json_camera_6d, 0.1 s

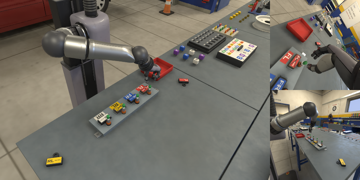R 75 -50 890, -5 73 68, 79 -39 48, 26, tips 12 20 104, 20 58 105, 5 59 105, -8 34 55. Base. Camera 1524, 4 -74 -68
{"arm": {"position": [0.075, -0.050, 0.890], "rotation": [-0.617, -0.555, 0.558, 0.786, -0.392, 0.479], "gripper": 0.026, "thumb": [0.012, 0.020, 0.104], "index": [0.020, 0.058, 0.105], "middle": [0.005, 0.059, 0.105], "ring": [-0.008, 0.034, 0.055]}, "base": [0.000, 0.000, 0.000]}

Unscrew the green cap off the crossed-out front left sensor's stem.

{"arm": {"position": [0.076, -0.046, 0.894], "rotation": [-0.619, -0.554, 0.557, 0.784, -0.393, 0.480], "gripper": 0.025, "thumb": [0.012, 0.020, 0.104], "index": [0.020, 0.058, 0.105], "middle": [0.005, 0.059, 0.105], "ring": [-0.008, 0.034, 0.055]}, "base": [0.000, 0.000, 0.000]}
